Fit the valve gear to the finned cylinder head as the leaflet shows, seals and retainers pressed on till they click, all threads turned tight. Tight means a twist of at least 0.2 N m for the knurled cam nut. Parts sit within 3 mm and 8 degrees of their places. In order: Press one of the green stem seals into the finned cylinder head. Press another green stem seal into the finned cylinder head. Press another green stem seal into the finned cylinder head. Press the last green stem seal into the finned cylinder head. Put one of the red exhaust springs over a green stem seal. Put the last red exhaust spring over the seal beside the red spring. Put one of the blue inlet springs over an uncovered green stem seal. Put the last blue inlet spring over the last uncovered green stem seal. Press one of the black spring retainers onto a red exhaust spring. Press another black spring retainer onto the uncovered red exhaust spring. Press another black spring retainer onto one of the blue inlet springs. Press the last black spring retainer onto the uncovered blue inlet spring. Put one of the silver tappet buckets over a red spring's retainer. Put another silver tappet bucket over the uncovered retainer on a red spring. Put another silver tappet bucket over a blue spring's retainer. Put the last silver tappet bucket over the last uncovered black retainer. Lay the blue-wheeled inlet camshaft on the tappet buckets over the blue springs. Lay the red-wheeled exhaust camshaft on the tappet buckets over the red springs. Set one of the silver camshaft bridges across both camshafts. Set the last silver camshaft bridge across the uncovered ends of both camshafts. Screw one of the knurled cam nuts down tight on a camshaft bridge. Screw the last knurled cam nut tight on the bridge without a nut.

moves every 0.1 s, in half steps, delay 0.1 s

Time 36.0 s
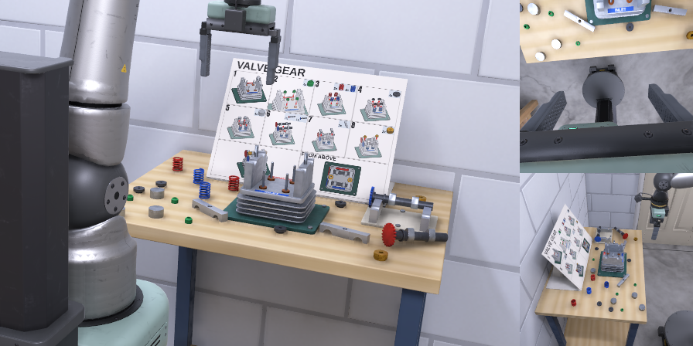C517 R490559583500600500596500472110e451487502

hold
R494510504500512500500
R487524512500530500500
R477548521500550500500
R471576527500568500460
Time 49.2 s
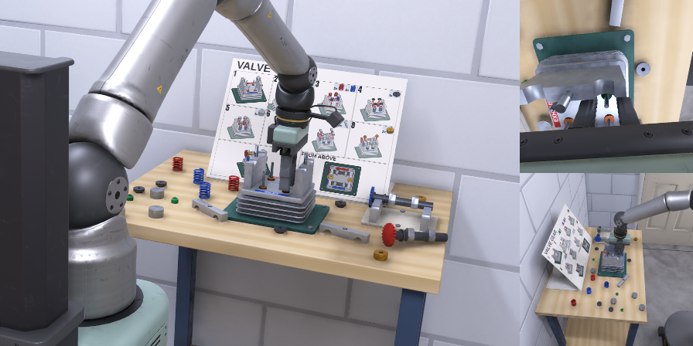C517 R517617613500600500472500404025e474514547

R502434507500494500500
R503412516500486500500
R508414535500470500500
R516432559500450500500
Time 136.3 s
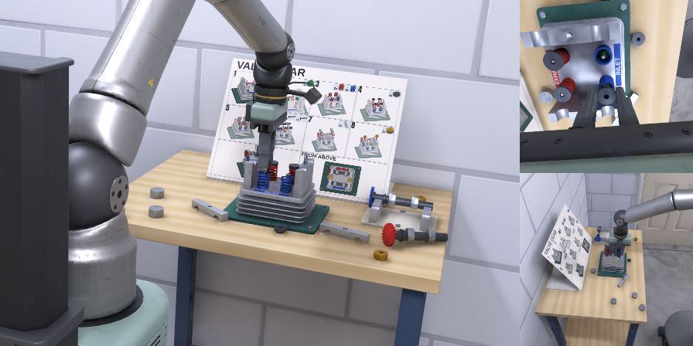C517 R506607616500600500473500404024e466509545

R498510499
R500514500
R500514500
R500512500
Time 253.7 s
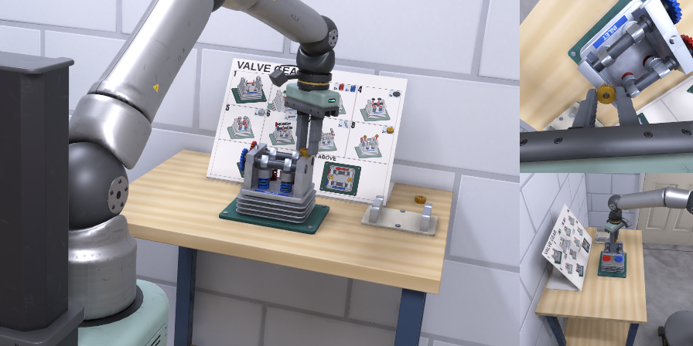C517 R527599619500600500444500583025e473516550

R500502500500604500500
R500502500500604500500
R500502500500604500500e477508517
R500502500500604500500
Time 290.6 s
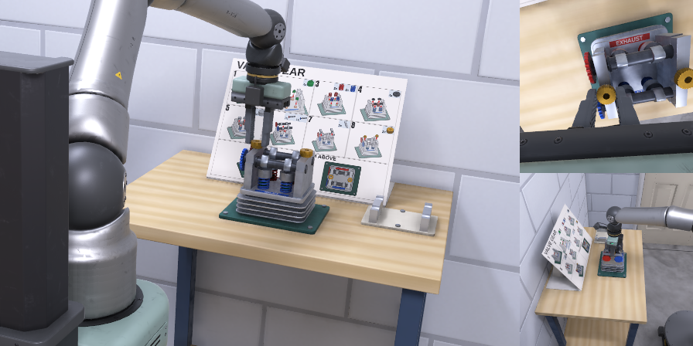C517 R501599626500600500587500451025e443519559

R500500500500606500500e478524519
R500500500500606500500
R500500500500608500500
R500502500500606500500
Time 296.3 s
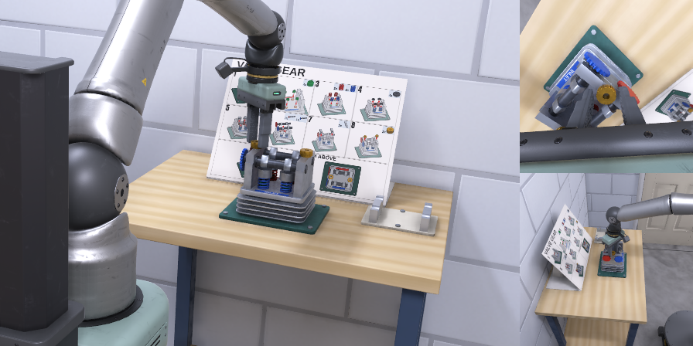C517 R501599626500600500439500579034e461512550

hold
hold
R500500500
R500500500500500500467
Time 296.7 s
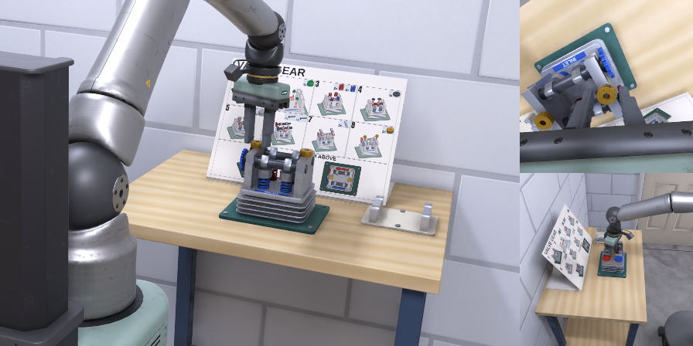C517 R502599626500600500421500561034e463512549

hold
hold
hold
R500500500500512500500
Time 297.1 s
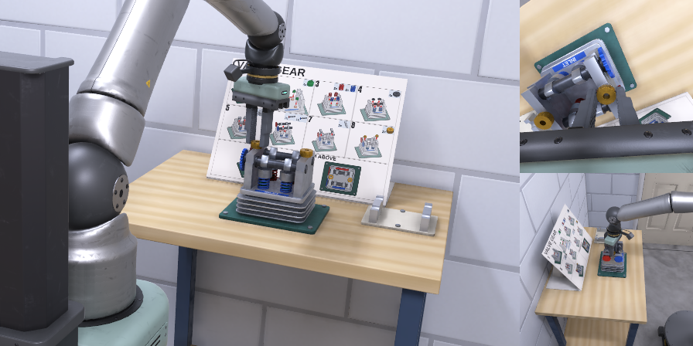C517 R502599626500600500421500561025e463512549

R500500500500550500500
R500500500500588500500
R500500500500604500500
R500500500500606500500
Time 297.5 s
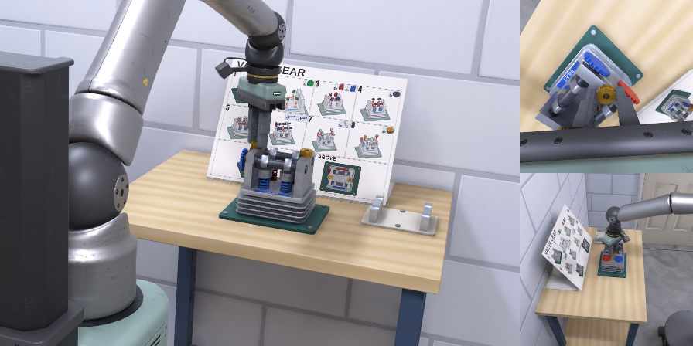C517 R502599626500600500456500590025e461512550

R500500500500606500500
R500500500500606500500
R500500500500606500500e472508513
R500500500500606500500
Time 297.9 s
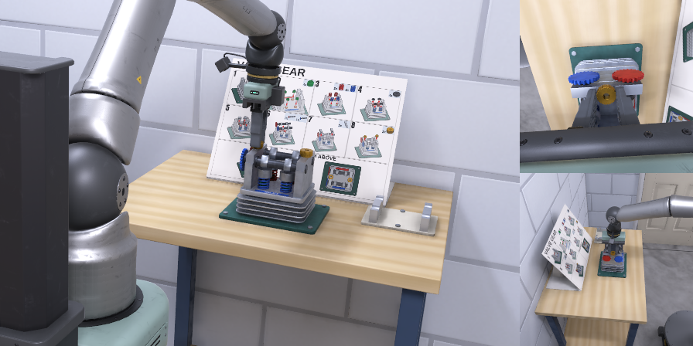C517 R502599626500600500535500594025e457513552

R500500500500606500500
R500500500500606500500
R500500500500606500500e473512516
R500500500500606500500
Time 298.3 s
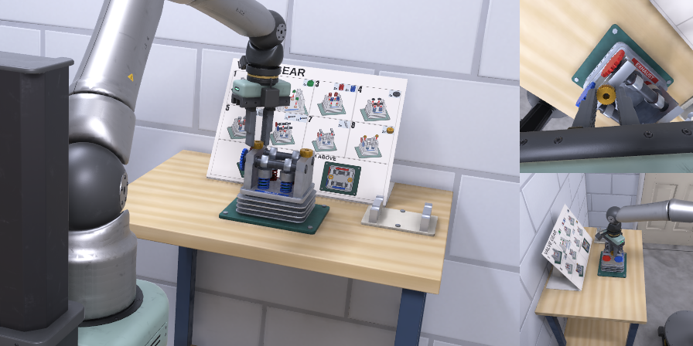C517 R501599626500600500592500539025e451515555

R500500500498606499500
R500500500498606499500
R500500500500606500500e475518516
R500500500500606500500
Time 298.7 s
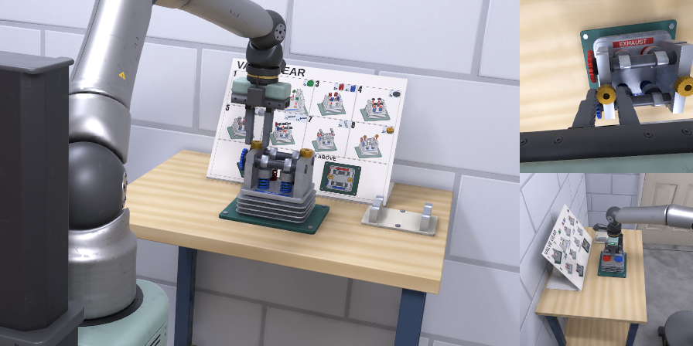C517 R501599626500600500592500461025e446518558

R502500501500606500500
R502500501500606500500
R502500501500606500500e477522515
R502500501500606500500
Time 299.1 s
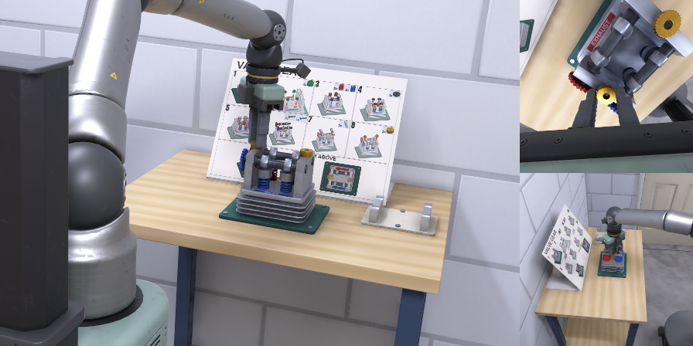C517 R501600626499600500535500406025e441522561

R502500501498608499500
R502500501498608499500
R502500501501606498500e477524515
R502500501501606498500
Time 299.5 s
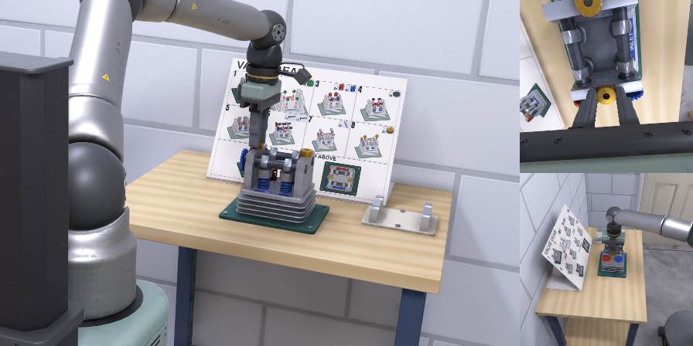C517 R501600626499600500456500410025e437526564

R500500500500606500500
R500500500500606500500e484526513
R500500500498606499500
R500500500498606499500
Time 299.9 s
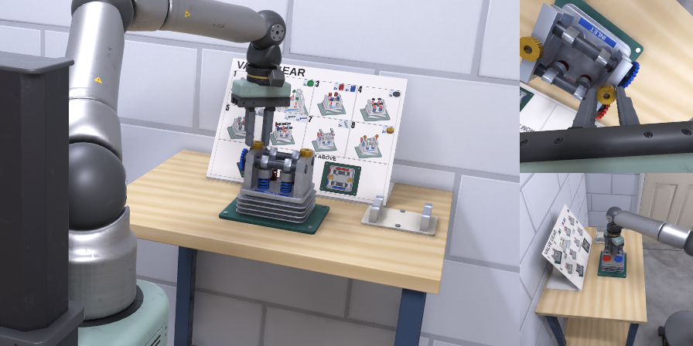C517 R501600626500600500404500470025e433532567

R500500500500606500500e487526512
R500500500500606500500
R500500500500606500500
R500500500500596500500
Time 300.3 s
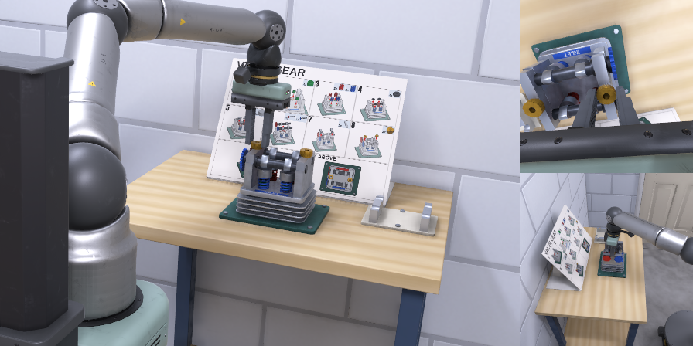C517 R502600626500600500413500549025e430537570

R500500500500558500500e493518508
hold
hold
R500500500500500500510
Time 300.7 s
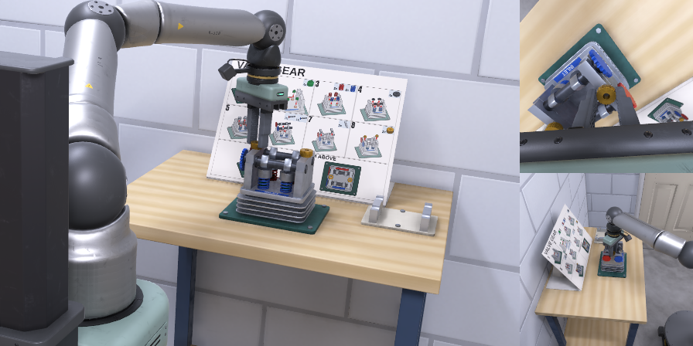C517 R502600626500600500435500576025e429541572

R500500500500500500509
hold
R500500500500472500500
R500500500500430500500
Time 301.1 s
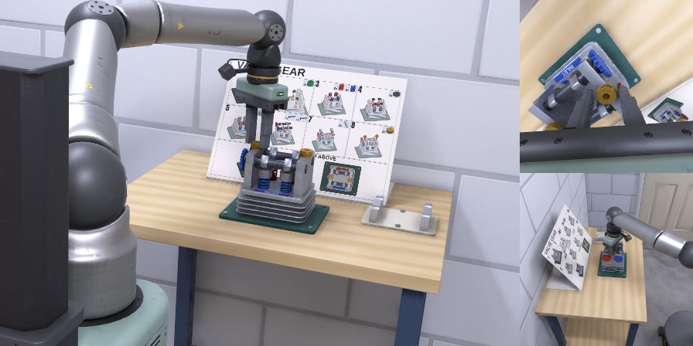C517 R501600626500600500433500575034e429541572

R501500498500406500500
R500500500500398500500e508478490
R500500500500398500500
R500500500500398500500
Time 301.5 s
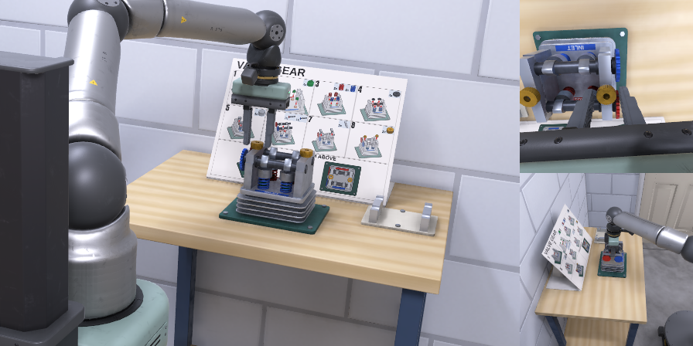C517 R501600626500600500401500513034e431536570

R500500500500398500500e511480489
R500500500500398500500
R500500500500398500500
R503498499500398500500e513478488
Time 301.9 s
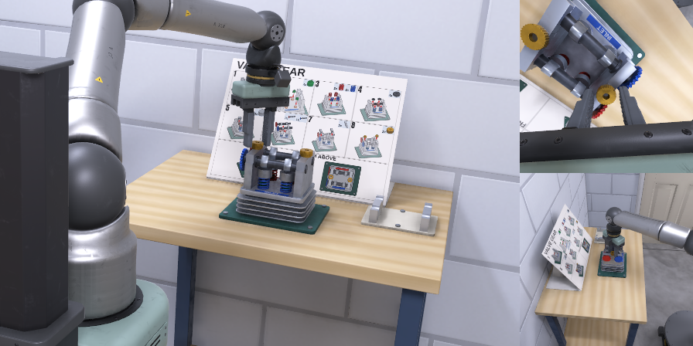C517 R501600626500600500420500440034e433531567

R500500500500398500500
R499500502500398500500
R500498500500398500500e518480487
R500500500500398500500
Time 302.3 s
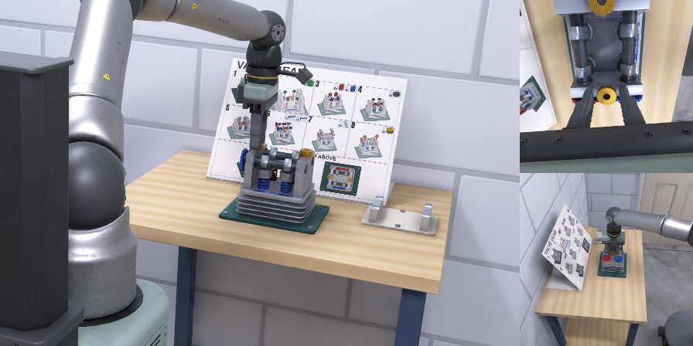C517 R502600626500600500486500401034e437526564

R498500499500398500500
R503500499500398500500e519482488
R500500500500398500500
R500500500500398500500
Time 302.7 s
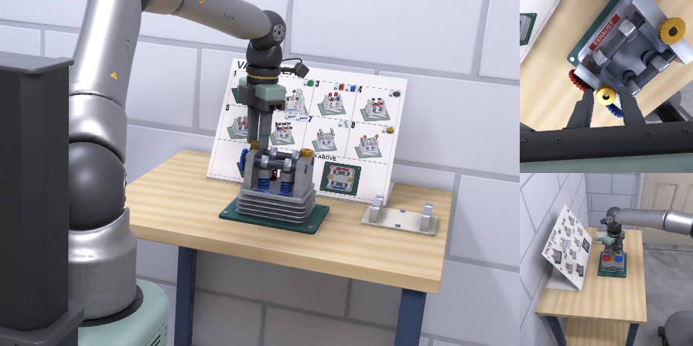C517 R502600626500600500560500420034e441522561

R500498500500398500500
R500500500500398500500e519488490
R500500500500398500500
R498500499500398500500
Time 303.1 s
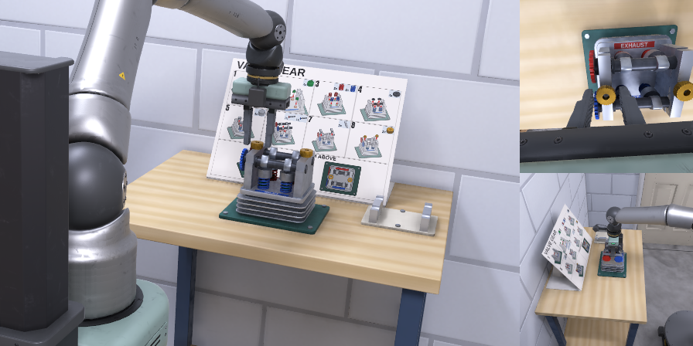C517 R502600626500600500599500485034e446518558

R500500500500398500500
R500500500500398500500
R500498500500398500500e519492490
R501500498500398500500
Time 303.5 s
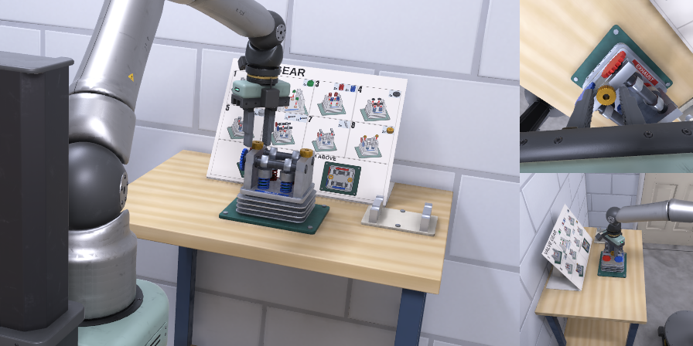C517 R502600626500600500581500559034e451515555

R500500500500398500500
R502500501500398500500
R500500500500398500500
R500500500500398500500e516494491
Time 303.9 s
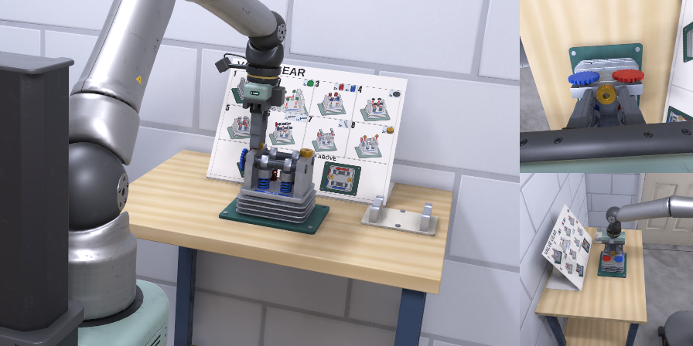C517 R502600626500600500515500599034e456513553

R500500500500424500500
R499500502500466500500
hold
hold
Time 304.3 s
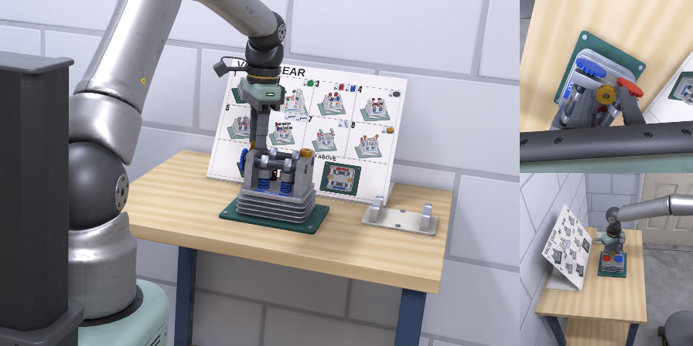C517 R502600626500600500471500596034e459513551

R498500499500502500467
hold
R500500500
hold
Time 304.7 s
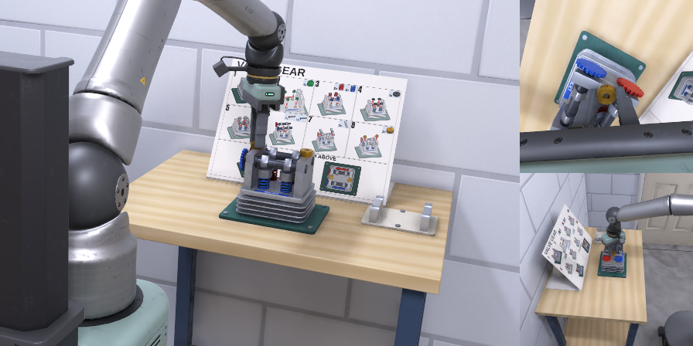C517 R502600626500600499472501596024e459512551

hold
R500500500500528500500
R500500500500570500500
R500500500500594500500
R500500500500602500500
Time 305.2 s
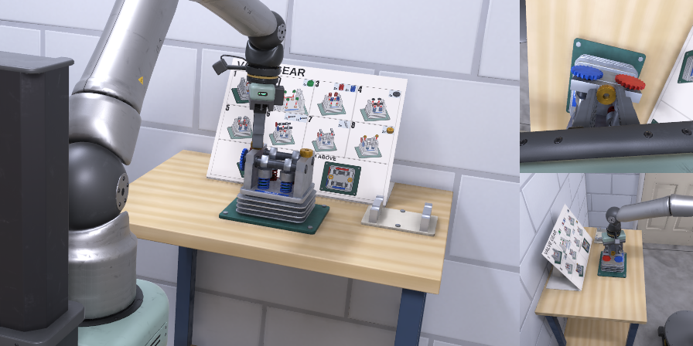C517 R502600626500600499506501600024e458513552

R500500500501604498500e472508513
R500500500501604498500
R500500500500604500500
R500500500500604500500
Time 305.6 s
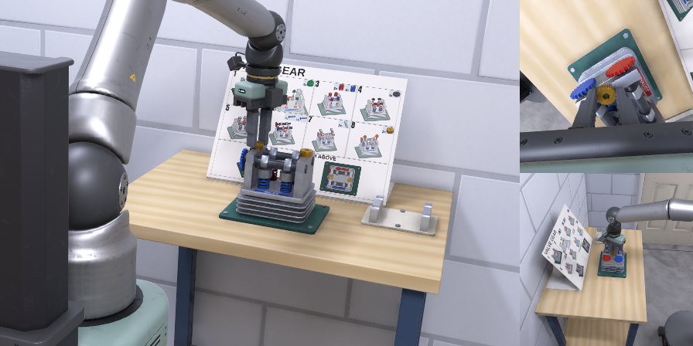C517 R501600626500600500575500566024e453515554

R500500500500602500500e474514514
R500500500500602500500
R500500500500604500500
R500500500500604500500
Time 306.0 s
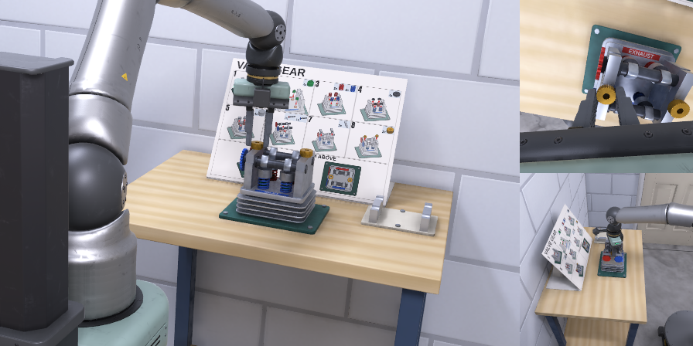C517 R501600626500600500600500493024e448517557

R500500500500602500500e475516516
R500500500500602500500
R500500500500604500500
R500500500500604500500
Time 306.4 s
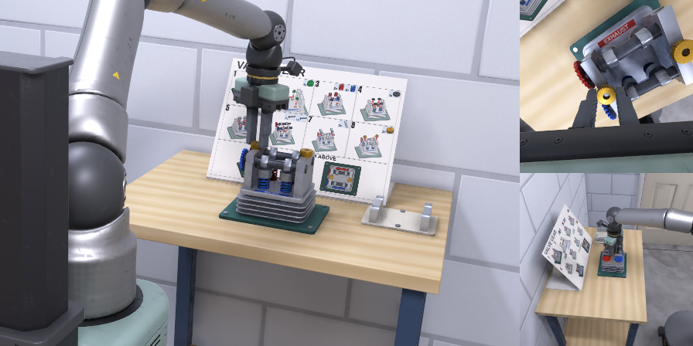C517 R501600626500600500566500424024e442520560

R500500500500604500500e479522516
R500500500500602500500
R500500500500602500500
R500500500500604500500e481524516
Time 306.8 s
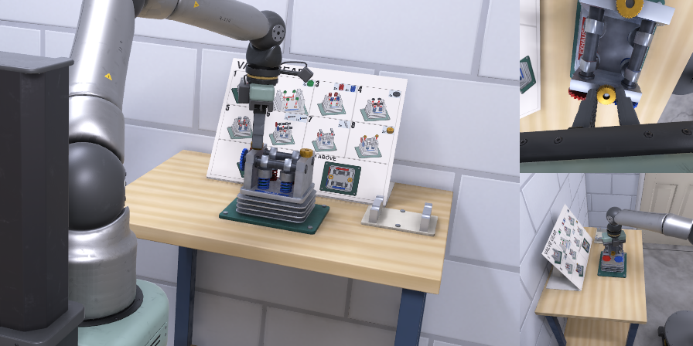C517 R501600626500600500493500400024e438524563

R500500500500604500500
R500500500500604500500
R500500500500604500500
R500500500500602500500e486528516
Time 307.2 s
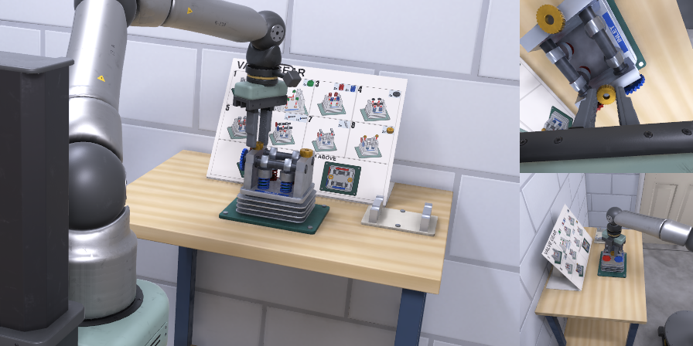C517 R501600626500600501424500435024e434529566

R500500500500602500500
R500500500500604500500
R500500500500576500500
R500500500500534500500
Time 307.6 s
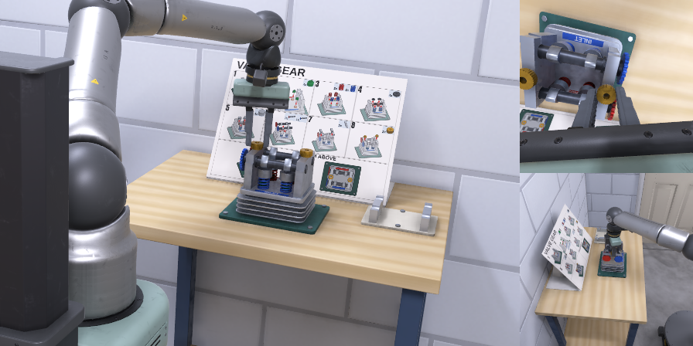C517 R501600626500600501400500505025e431534569

R500500500500510500500
hold
hold
R501500498500524500500e497512507
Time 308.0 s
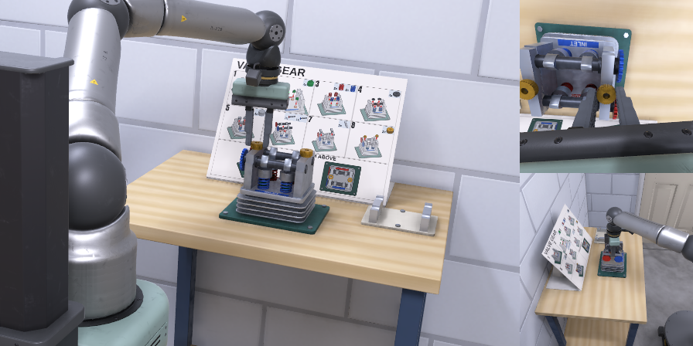C517 R501600626500600501401500513025e431535569

R501500498500556500500
R500500500500556500500
R500500500500528500500
hold
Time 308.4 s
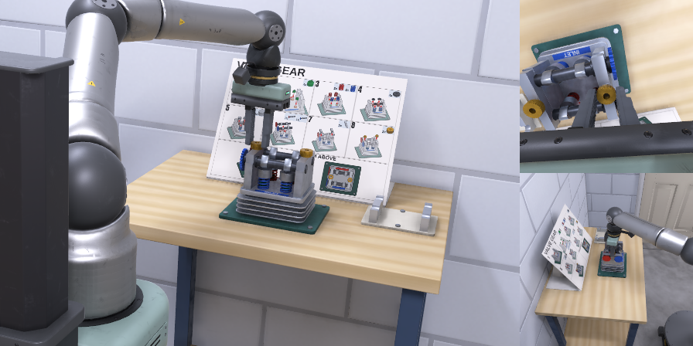C517 R501600626500600501409500542025e430537570

hold
R500502500500502500512
hold
hold
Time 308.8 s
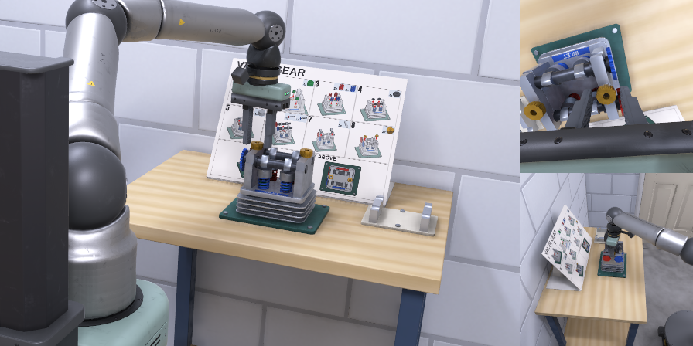C517 R502600626500600501410500543037e430538570

hold
R500494500
R500472500
R500448496500500500524
R495434485
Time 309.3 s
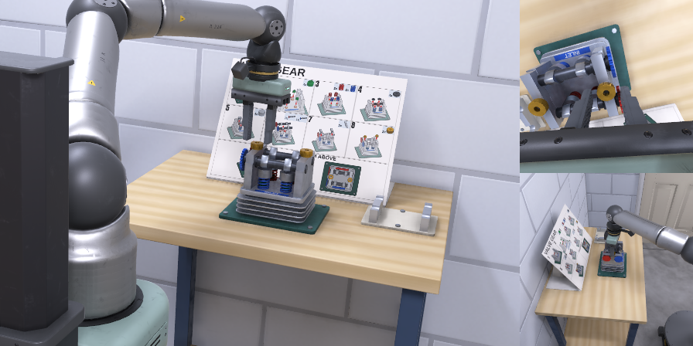C517 R501596626500600500410500544037e430537570

R488432474e488468481
R486442469
R489462472
R494480483
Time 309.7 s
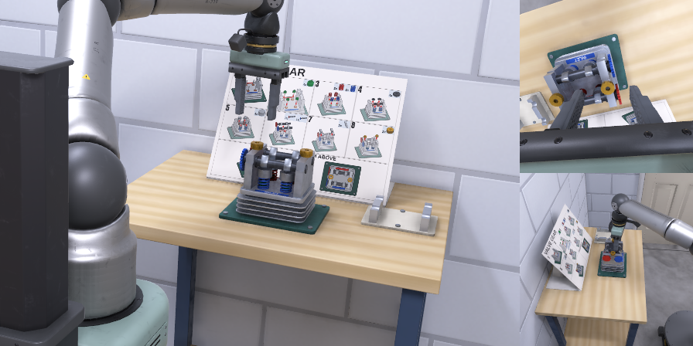C517 R499583620500600501410500544061e428530565

hold
hold
hold
hold
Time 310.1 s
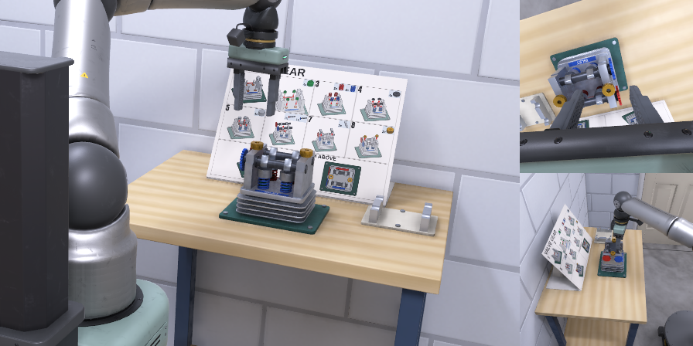C517 R499581619500600501410500544061e427528564

hold
hold
hold
hold
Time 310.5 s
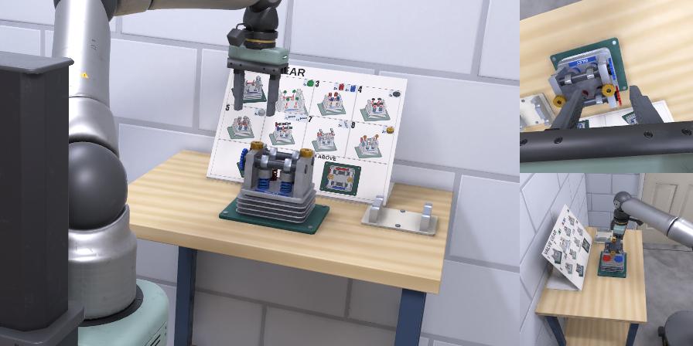C517 R499581619500600500410500544061e427528564

hold
hold
hold
hold
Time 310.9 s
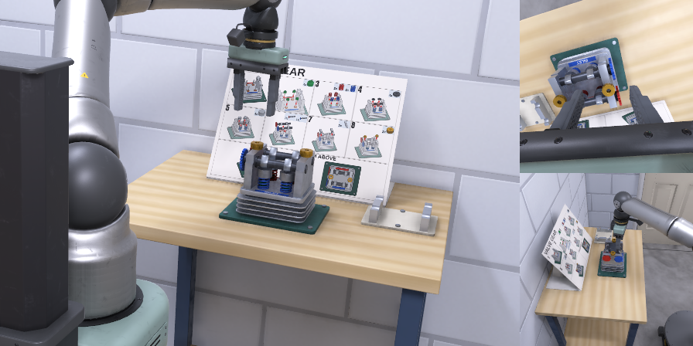C517 R499581619500600500410500544061e427528564

done
